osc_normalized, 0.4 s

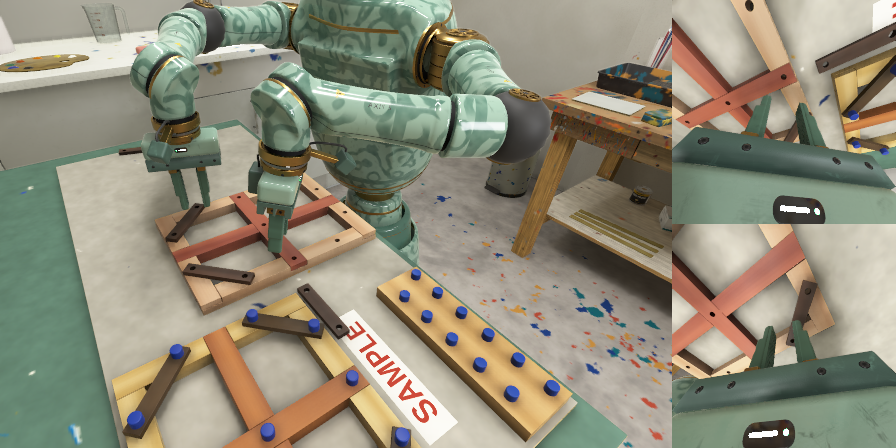R 591 48 79, 0 0 -100, 85 -53 0, 25. L 555 229 80, 11 -9 -99, 77 63 3, 36. Base. Camera 840 612 454, -59 -54 -60, -68 73 1

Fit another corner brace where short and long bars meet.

[0.000, 0.000, 0.000, 0.000, 0.000, 0.000, 0.55, 0.010, 0.123, -0.001, 0.069, 0.040, -0.437, 0.35, 0.000, 0.000, 0.000]
